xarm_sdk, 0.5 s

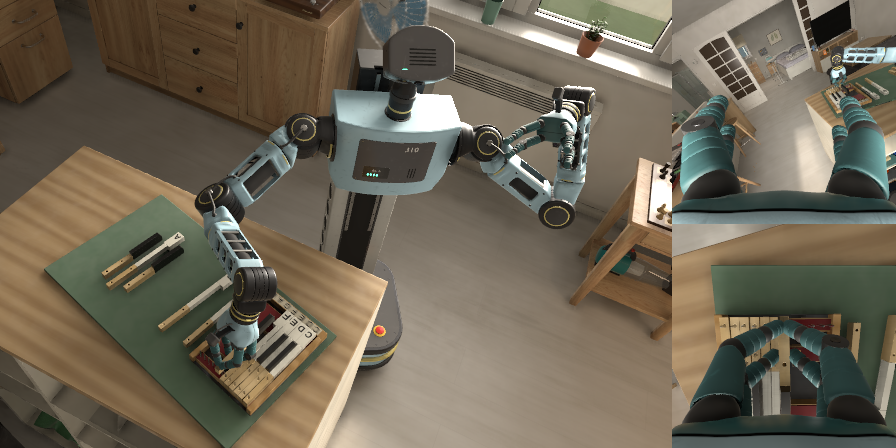R 582 -402 93, 24 -26 -93, -69 -72 2, 0, tips 19 -6 130, 19 6 130, -19 11 131, -19 -11 130. L 279 257 440, 74 -66 -8, -63 -65 -42, 112, tips 19 66 131, 19 -66 131, -19 -66 131, -19 66 131. Base. Camera 1109 -341 1184, -63 14 -76, 8 99 12
right.set_servo_cartesian([582.4, -402.5, 92.8, 178.8, -20.8, -43.5])
right.set_gripper_position(0)
right.move_thumb(18.9, -6.4, 130.0)
right.move_index(18.6, 5.5, 130.4)
right.move_middle(-18.6, 11.5, 130.8)
right.move_ring(-18.6, -11.1, 130.4)
left.set_servo_cartesian([278.8, 257.5, 439.8, -100.7, -64.5, -122.2])
left.set_gripper_position(850)
left.move_thumb(18.6, 66.1, 131.0)
left.move_index(18.6, -66.2, 131.0)
left.move_middle(-18.6, -66.2, 131.0)
left.move_ring(-18.6, 66.2, 131.0)
base.move(0.0, 0.0, 0.0)

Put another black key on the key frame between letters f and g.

right.set_servo_cartesian([581.2, -402.3, 82.8, 179.1, -20.4, -44.6])
right.move_thumb(18.9, 6.7, 122.9)
right.move_index(18.6, -17.5, 116.5)
right.move_middle(-18.6, -11.8, 118.7)
right.move_ring(-18.6, 12.1, 118.3)
left.set_servo_cartesian([278.9, 257.6, 439.7, -100.5, -64.5, -122.3])
